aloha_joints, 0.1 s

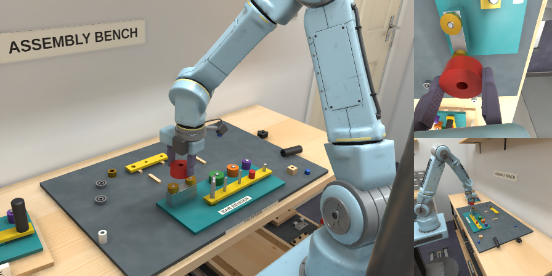R joints 18 23 38 127 -35 42 -74, 435 82 141, 1 0 -100, -99 -16 -1, 48. Torso joints 497. Base. Camera -161 614 622, 64 -63 -44, -68 -73 5
[0.323, 0.399, 0.657, 2.214, -0.602, 0.741, -1.289, 0.67, 0.497, 0.000, 0.000, 0.000]

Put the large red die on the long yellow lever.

[0.419, 0.324, 0.656, 2.277, -0.528, 0.725, -1.294, 0.53, 0.497, 0.000, 0.000, 0.001]
